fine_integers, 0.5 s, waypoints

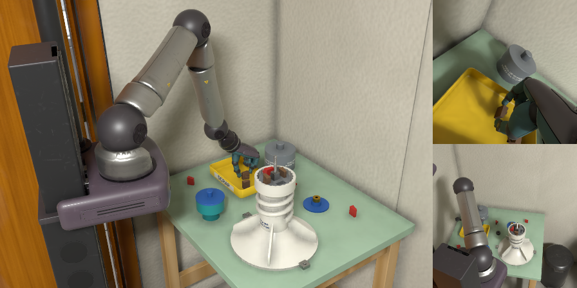R 471 306 671, 0 0 -100, 98 21 0, 18, tips 15 23 124, 15 67 126, 7 45 63, -10 43 56, -22 42 51. Base. Camera -4 -1044 1577, 24 84 -48, 96 -29 -4
47120,30589,67130,19735,24438,-70,1783,1458,2317,12439,1523,6711,12575,652,4490,6291,-1015,4270,5637,-2202,4184,5149,0,0,0

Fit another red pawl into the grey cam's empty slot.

50376,29329,74265,18712,25835,-2037,2625,1558,1817,12439,1518,7507,12576,653,4399,7384,-1015,4070,6337,-2052,3902,5848,-10,15,1
